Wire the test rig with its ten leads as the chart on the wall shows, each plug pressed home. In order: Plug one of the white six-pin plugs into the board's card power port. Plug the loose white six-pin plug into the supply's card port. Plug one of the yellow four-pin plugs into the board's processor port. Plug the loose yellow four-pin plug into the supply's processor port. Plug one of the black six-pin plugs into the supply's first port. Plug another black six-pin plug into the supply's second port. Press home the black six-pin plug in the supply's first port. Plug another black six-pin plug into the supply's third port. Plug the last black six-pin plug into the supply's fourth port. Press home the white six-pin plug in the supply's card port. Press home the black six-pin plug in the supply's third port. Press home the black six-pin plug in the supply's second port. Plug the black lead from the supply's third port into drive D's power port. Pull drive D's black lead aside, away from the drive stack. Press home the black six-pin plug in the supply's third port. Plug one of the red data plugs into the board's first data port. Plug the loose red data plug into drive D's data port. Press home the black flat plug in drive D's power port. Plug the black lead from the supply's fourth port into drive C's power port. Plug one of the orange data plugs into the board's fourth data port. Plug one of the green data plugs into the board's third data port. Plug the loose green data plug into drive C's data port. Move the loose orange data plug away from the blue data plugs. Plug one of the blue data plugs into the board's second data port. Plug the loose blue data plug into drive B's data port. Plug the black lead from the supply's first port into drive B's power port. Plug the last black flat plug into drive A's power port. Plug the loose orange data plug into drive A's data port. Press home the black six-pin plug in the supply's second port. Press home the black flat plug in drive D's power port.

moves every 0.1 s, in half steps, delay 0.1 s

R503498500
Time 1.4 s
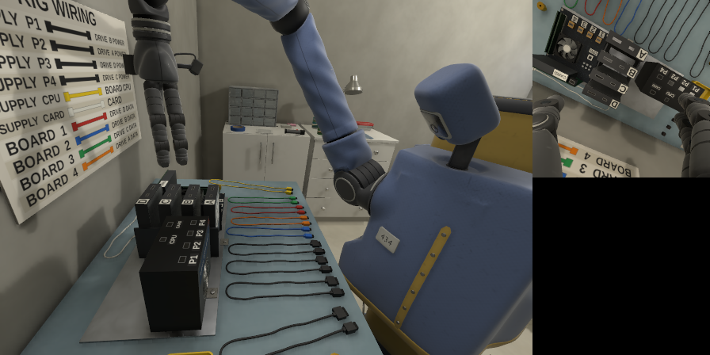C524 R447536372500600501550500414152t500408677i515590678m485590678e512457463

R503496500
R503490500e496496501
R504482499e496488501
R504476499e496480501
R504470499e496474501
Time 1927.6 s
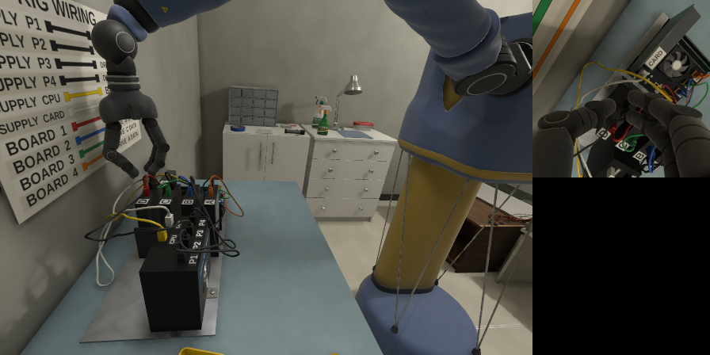C524 R425558388505600500575496566014t500481676i515518678m485518678e531438388

R503502503
R504502504
R506504503
R506504503
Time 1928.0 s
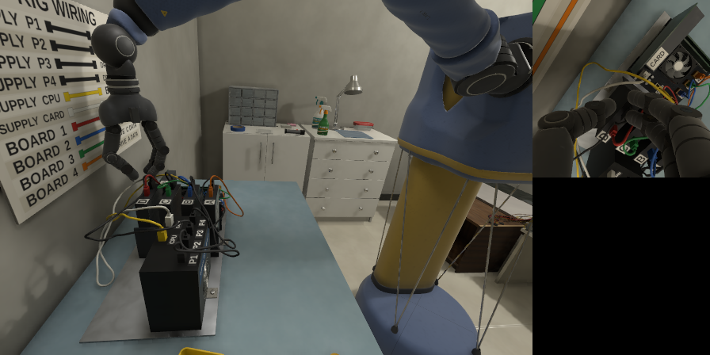C524 R425559388505600500575496566014t500481676i515518678m485517677e531439388

R506504503
R506506503
Rm500502502
hold
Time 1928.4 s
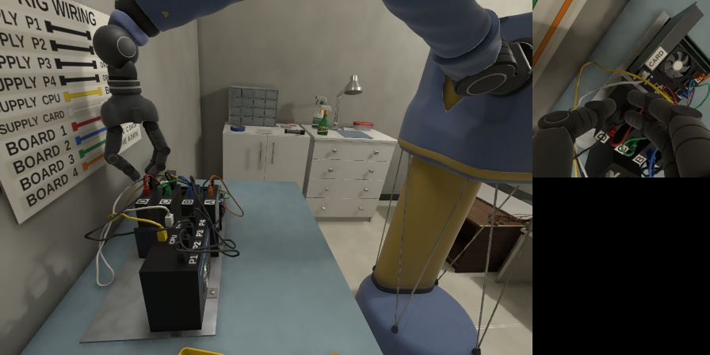C524 R426560388506600500575496567013t500481676i515518678m485516676e531439388

Rm500503503
Rm500504503
hold
R501502501m500505503
R501500501
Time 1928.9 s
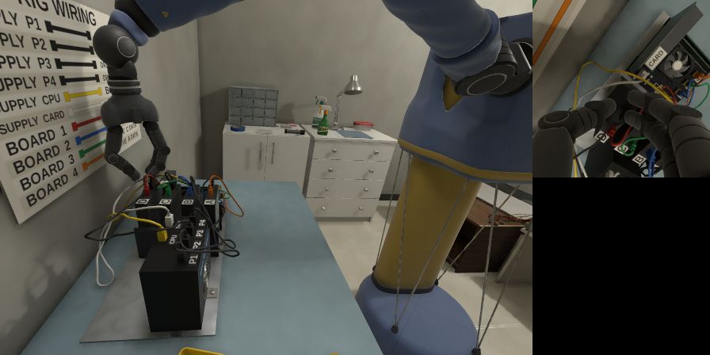C524 R426559388506600500574495567013t500481676i515518678m485515677e531439388

R501498501m500505503
R501494501m500505503
R503484503
R504470504m500504502
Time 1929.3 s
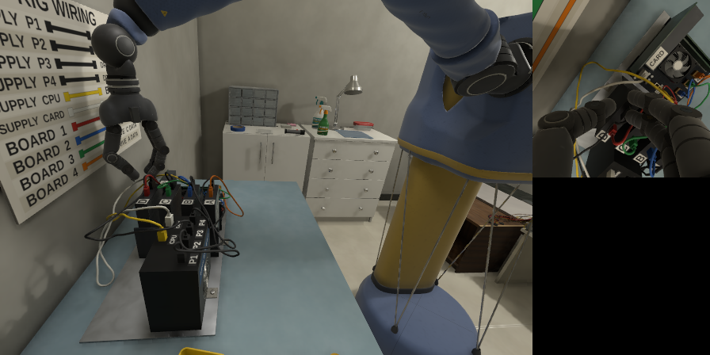C524 R425559388506600500575496566014t500481676i515518678m485518679e531439388

R507450502m500499499
R510440502m500497498
R508458503
R506484503
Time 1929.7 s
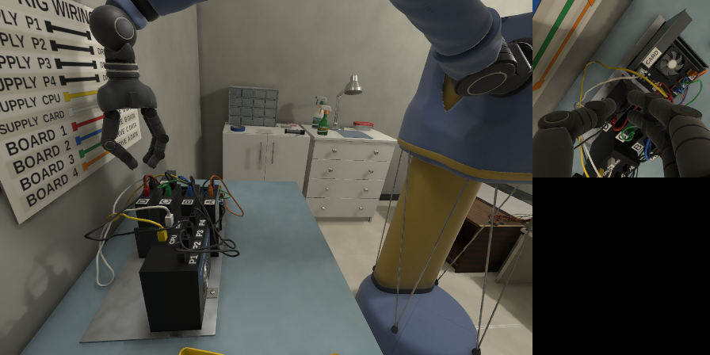C524 R426550388505600500575496566015t500481676i515518678m485519679e533433388

hold
hold
hold
hold
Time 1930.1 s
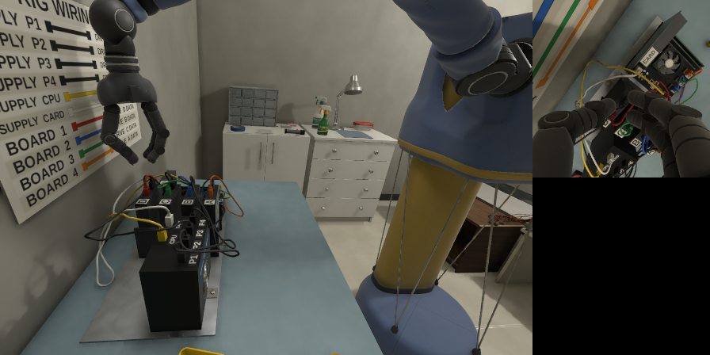C524 R426549388505600500575496566014t500481676i515518678m485518679e533432388

hold
R504494501
hold
R503496503
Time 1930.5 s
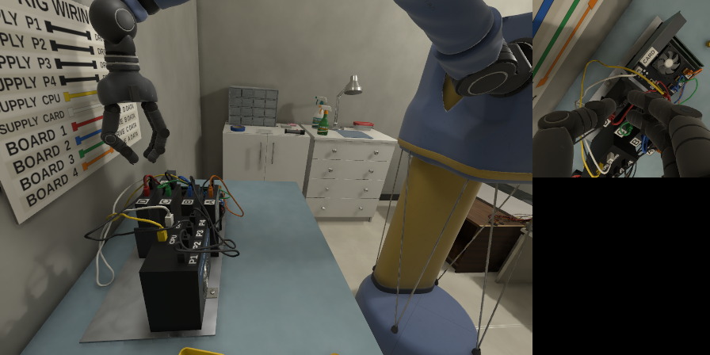C524 R426548388505600500575496566014t500481676i515518678m485518679e534432388

hold
hold
R517462497t500491500i500509500m500508499
R530428490t500483500i500517500m500517499
R541408485t500479500i500521500m500521500
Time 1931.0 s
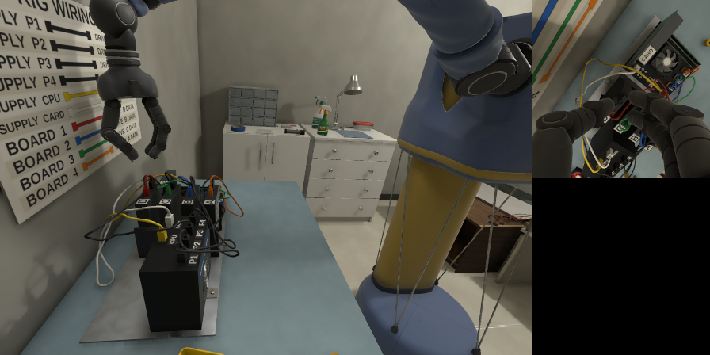C524 R428544387505600500575496566023t500476676i515522678m485522678e535430387

R544408485
R543410484
R538420488
R524450493
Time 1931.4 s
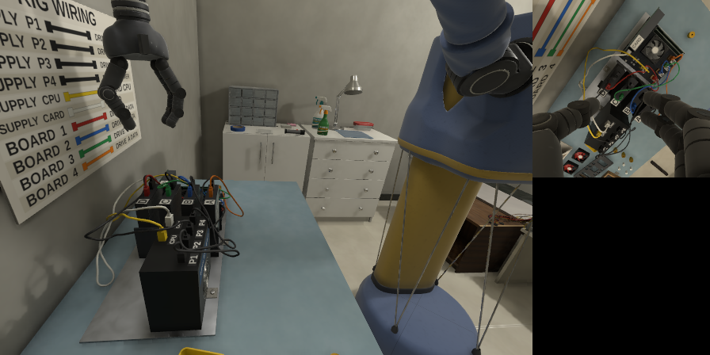C524 R437524383504600500575497566059t500458676i515540678m485540678e545416383

hold
R503498503
hold
hold
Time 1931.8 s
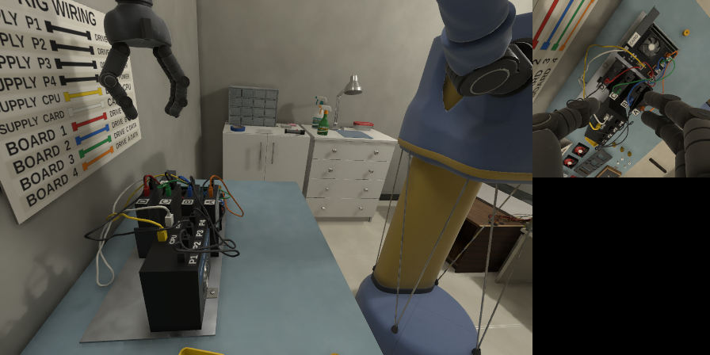C524 R439521383505600500575496566060t500458676i515540678m485540678e547412383

hold
hold
hold
hold
hold
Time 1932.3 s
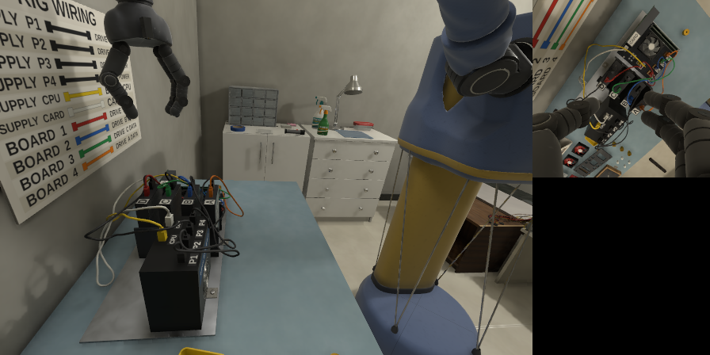C524 R439520383505600500575496566060t500458676i515540678m485540678e548412383

hold
R503496503
hold
hold
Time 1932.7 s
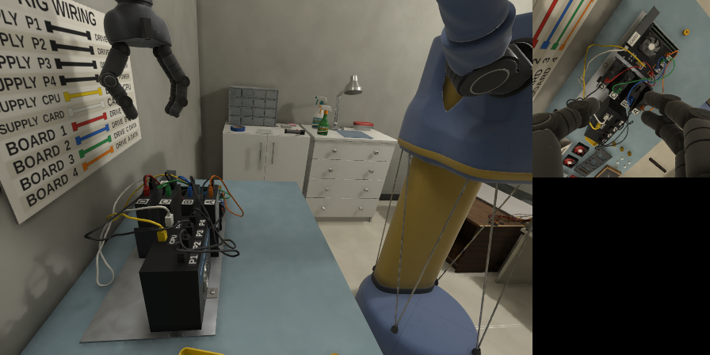C524 R439521383505600500575496566060t500458676i515540678m485540678e548412383

hold
hold
hold
hold
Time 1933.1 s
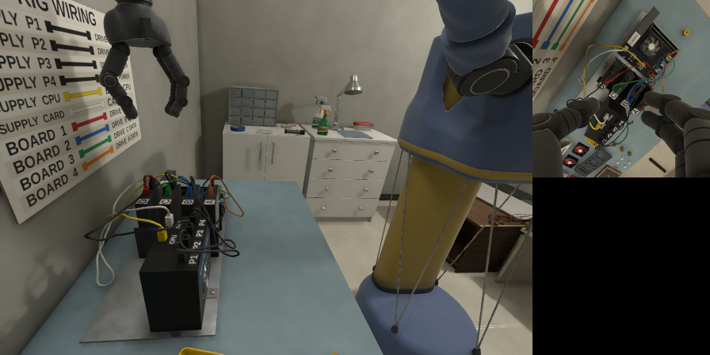C524 R439521383505600500575496566060t500458676i515540678m485540678e547412383

done
